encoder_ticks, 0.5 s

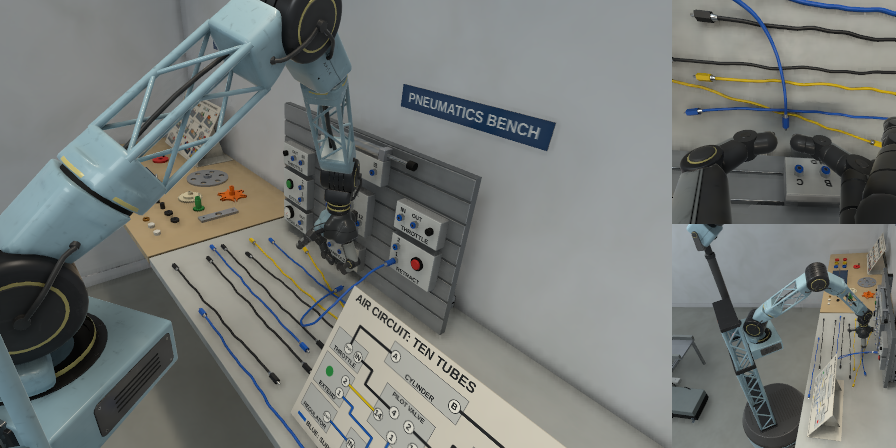R joints 32 49 20 101 -26 32 -56, 716 -206 107, 4 0 -100, 51 86 2, 15, tips 0 -20 158, 30 124 157, 0 18 160, -30 125 157. Torso joints 602. Base. Camera -202 -471 769, 84 25 -49, 31 -95 5
2414,2602,2271,3198,1748,2415,1413,15,0,-20,158,30,124,157,0,18,160,-30,125,157,602,0,0,2048

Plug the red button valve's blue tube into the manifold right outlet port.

2417,2629,2281,3176,1757,2434,1402,15,0,-21,158,30,124,158,0,18,160,-30,124,157,602,0,0,2048
